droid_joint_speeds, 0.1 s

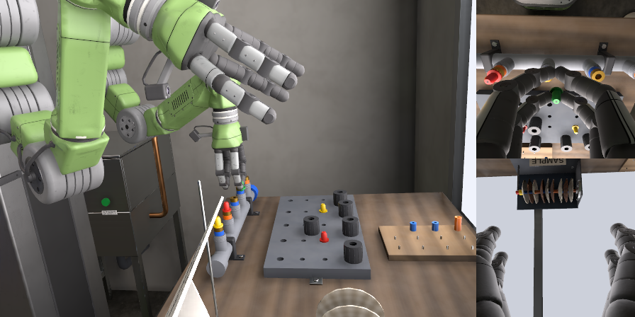R joints 30 -2 50 103 67 -123 -62, 567 -362 368, 82 0 -57, 0 100 0, 126, tips 18 -74 147, 18 74 147, -18 74 147, -18 -74 147. L joints -22 -29 64 83 109 160 41, 390 76 108, 1 0 -100, -1 100 0, 0, tips 18 5 146, 18 -8 146, -18 -11 147, -18 14 147. Torso joints 731. Base. Camera 613 -794 409, -22 94 -26, 97 20 -10

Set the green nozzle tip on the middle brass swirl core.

[0.00, 0.00, 0.00, 0.00, 0.00, 0.00, 0.00, 0.00, 0.000, 0.000, 0.000, 0.000, 0.000, 0.000, 0.000, 0.000, 0.000, 0.000, 0.000, 0.000, -0.10, -0.07, -0.04, 0.11, -0.01, 0.01, 0.09, 1.00, 0.000, 0.000, 0.000, 0.000, 0.000, 0.000, 0.000, 0.000, 0.000, 0.000, 0.000, 0.000, 0.000, 0.000, 0.000, 0.00]
